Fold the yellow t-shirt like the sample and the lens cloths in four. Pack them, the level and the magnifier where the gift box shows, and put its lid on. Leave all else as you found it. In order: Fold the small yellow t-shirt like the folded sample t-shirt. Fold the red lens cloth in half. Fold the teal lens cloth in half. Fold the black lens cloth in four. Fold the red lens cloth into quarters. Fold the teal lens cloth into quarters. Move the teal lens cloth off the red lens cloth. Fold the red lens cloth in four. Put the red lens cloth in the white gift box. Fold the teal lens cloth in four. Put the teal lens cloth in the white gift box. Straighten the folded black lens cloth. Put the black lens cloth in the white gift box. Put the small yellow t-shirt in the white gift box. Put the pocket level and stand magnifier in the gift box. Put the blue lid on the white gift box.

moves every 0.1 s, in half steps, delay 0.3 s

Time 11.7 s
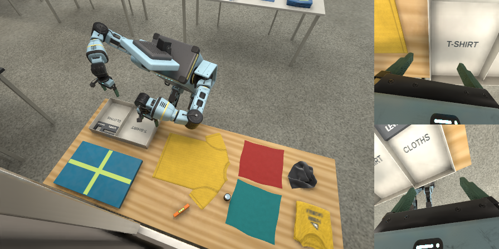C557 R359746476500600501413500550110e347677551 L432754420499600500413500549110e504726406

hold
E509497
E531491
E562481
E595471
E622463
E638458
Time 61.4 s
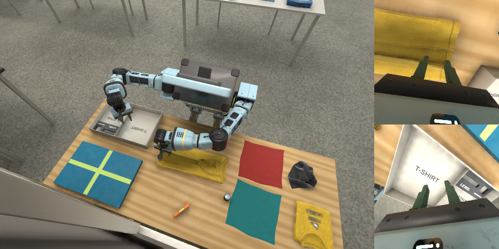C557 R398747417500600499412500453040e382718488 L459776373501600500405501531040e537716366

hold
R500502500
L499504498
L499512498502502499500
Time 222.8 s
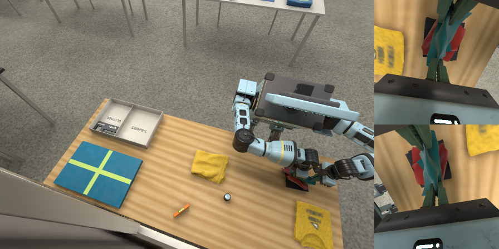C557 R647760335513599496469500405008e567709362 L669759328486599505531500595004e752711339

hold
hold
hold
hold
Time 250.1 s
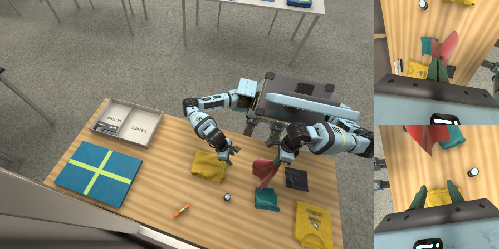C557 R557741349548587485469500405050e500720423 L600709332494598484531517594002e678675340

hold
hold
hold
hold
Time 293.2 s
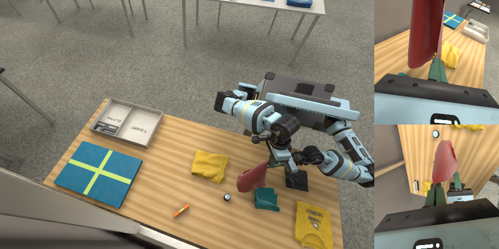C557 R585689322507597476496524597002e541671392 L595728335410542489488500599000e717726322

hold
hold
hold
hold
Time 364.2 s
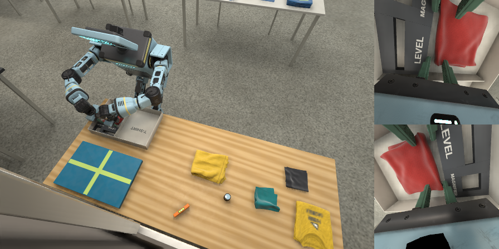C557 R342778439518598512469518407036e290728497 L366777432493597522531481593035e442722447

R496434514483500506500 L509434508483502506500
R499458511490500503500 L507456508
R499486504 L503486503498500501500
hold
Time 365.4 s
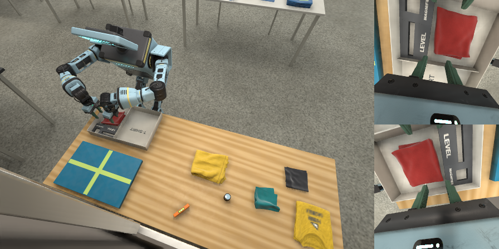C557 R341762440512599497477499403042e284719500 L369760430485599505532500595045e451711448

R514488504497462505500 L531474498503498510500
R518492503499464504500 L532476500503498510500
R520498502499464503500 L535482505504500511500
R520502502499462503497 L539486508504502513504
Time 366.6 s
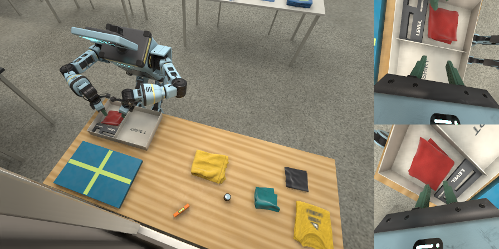C557 R353759441504600500561497421030e296715494 L393747433459590514531500595049e485713457

R521506501499462503500 L539486508504500513500
R521506501499464503500 L537488509504500513500
R517504501499472503500 L530490509503500510500
R513502500499480503500 L521492506504500507500
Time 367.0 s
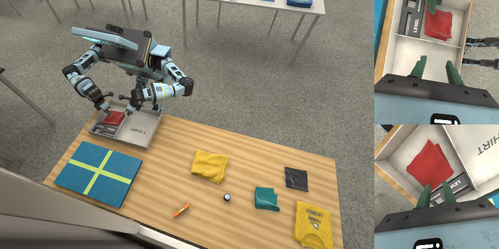C557 R358760441501600500581499441027e301716492 L402744435450585516531500595049e495716463

R506502500498490501500 L511496503
R502500499500496500500
hold
hold
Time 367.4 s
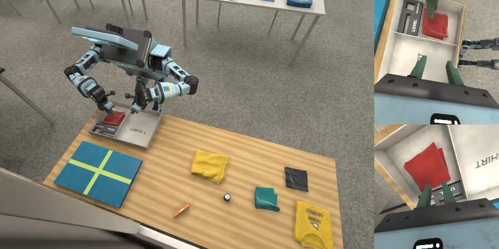C557 R361761441500600500589500455027e303716492 L407742437445582518531500595049e500717466

R500500500
B500501500
B500502500
B500503500
B501505500
B501506500
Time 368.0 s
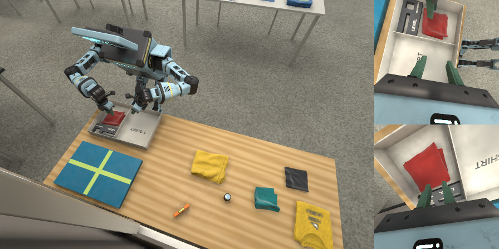C557 R361761441500600500590500456027e303716491 L407742437446582518531500595049e500717466

B501507500
B501509500
B501510500
B501511500
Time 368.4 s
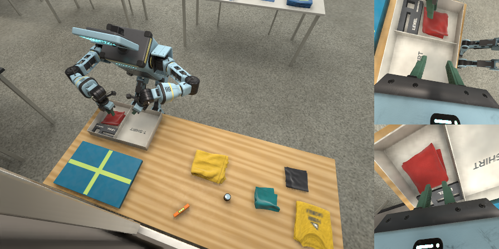C557 R363761440500600500590500456027e305716490 L409742436446582518531500595049e502717465

B502513500
B502514500
B502515500
B502517500
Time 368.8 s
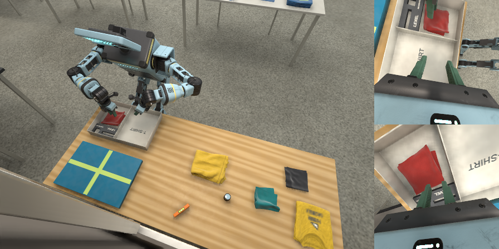C557 R367761438500600500590500456027e310716488 L413742434446582518531500595049e507717463

B502518500
B502519501
B502520501
B503521500
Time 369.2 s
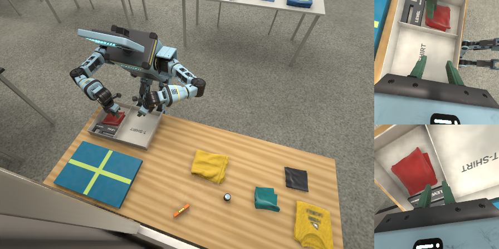C557 R373761435500600500590500456027e315716486 L419742431446582518531500595049e512717461

B503522500
B503524500
B503525500
B503526500
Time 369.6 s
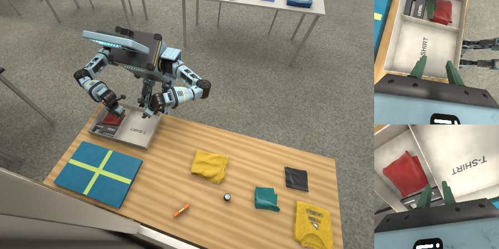C557 R382761431500600500590500456027e325716481 L428742427446582518531500595049e522717456

B503527500
B504528500
B504529500
B503529501
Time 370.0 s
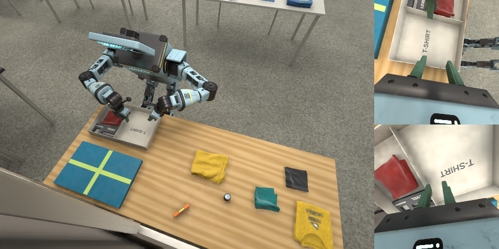C557 R391761427500600500590500456027e333716477 L437742423446582518531500595049e530717452

B503530501
B504531500
B504533500
L499500498 B504533500
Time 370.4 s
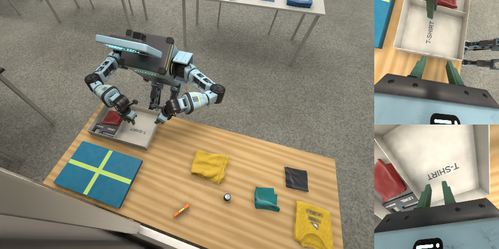C557 R403761421500600500590500456027e345716472 L448742417446582518531500595049e542717447

B504534500
B505535500
B505536501
B504536501
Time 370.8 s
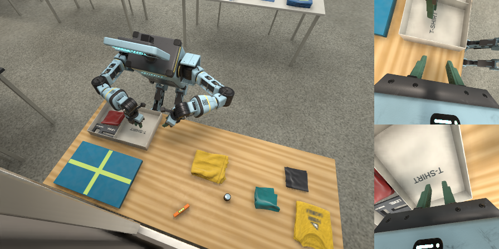C557 R416761415500600500590500456027e358716465 L462742411445582518531500595049e555717441

B504536500
B505537500
B505538500
B505539500
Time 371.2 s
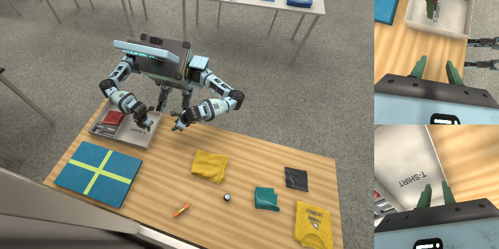C557 R432761407500600500590500456027e376716457 L478742403445582518531500595049e573717432

B505539500
B504539501
B504539501
B505540500
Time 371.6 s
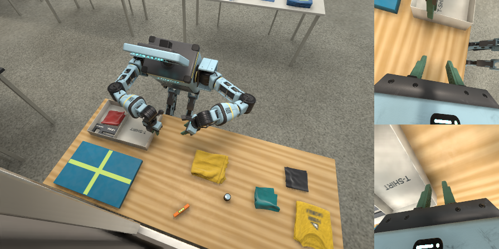C557 R445761401500600500590500456027e387716451 L491742397446582518531500595049e584717427

B505541500
B505540500
B505540500
B505541500
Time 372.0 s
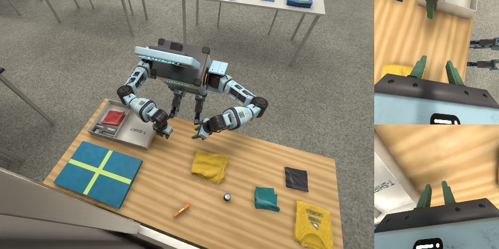C557 R461761394500600500590500456027e403716444 L507742390445582518531500595049e600717420

B505541501
B505541501
B505541500
B505541500
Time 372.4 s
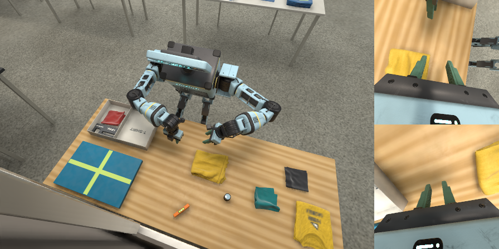C557 R478761386500600500590500456027e420716436 L523742382446582518531500595049e617717412

B505541500
B505541501
B505540501
B505540500
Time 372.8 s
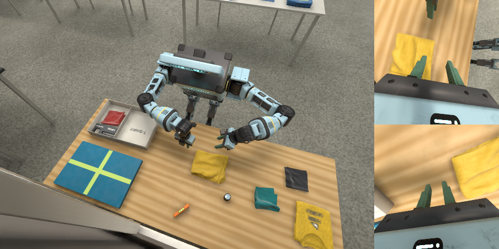C557 R497761377500600500590500456027e440716426 L542742373445582518530500595049e638717402

B505540500
B505540500
B505540500
B505539500
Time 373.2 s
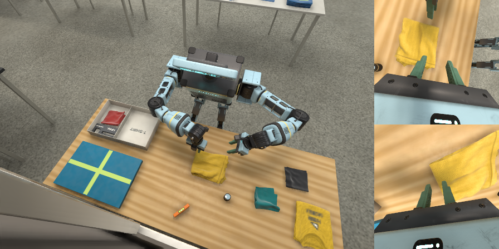C557 R511761370500600500590500457027e453716420 L557742366445582518530500595049e650717397

B505538501
B505538501
B504537500
B504537500
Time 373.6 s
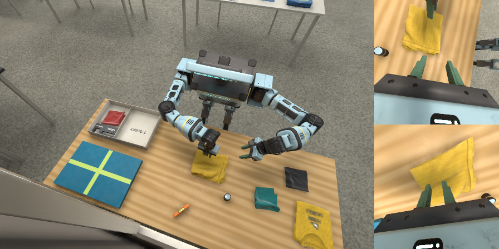C557 R529761362500600500590500457027e473716411 L575742358445582518530500595049e670717388

B504537500
B505536500
B505535500
B504535501
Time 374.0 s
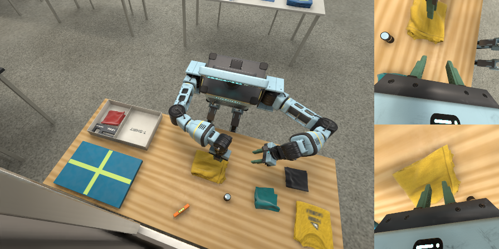C557 R542761356500600500590500457027e484716406 L588742352445582518530500595049e681717383

B504534501
B504533500
B504532500
B504531500
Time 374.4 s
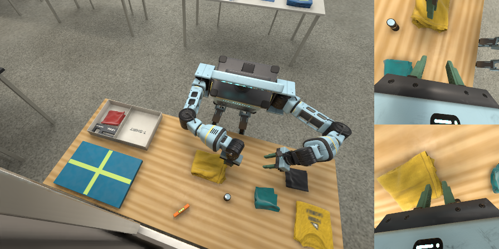C557 R559761348500600500590500457027e502716397 L604742344445582518530500595049e699717374

B504530500
B503529500
B503528500
B503528500
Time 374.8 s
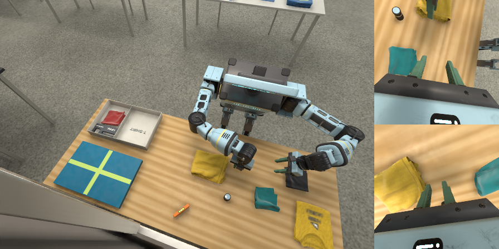C557 R570761343500600500590500457027e511716393 L616742339445582518530500595049e709717370

B503527501
B503525501
B503524500
B503523500
